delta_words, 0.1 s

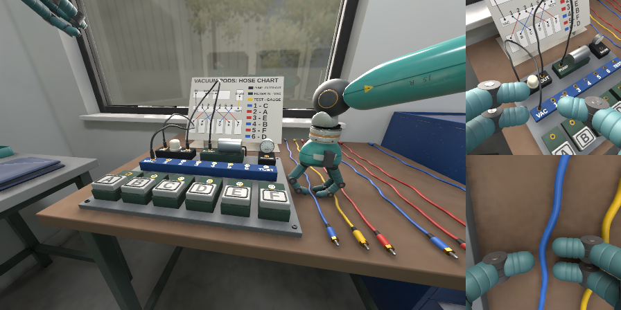R 202 252 330, 0 100 -2, 100 0 -6, 14, tips 0 -16 129, 12 15 130, -12 15 130. L -307 -113 397, 52 64 56, 72 2 -69, 22, tips 0 20 129, 12 -19 130, -12 -19 130. Base. Head 0 23. Camera 251, 0 39 92, 100 0 0

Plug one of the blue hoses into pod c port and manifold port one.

R down 4 tipaway 0 open 1t500499501i500500500m500500500 L right 0 open 1t500500500i500499500m500500500
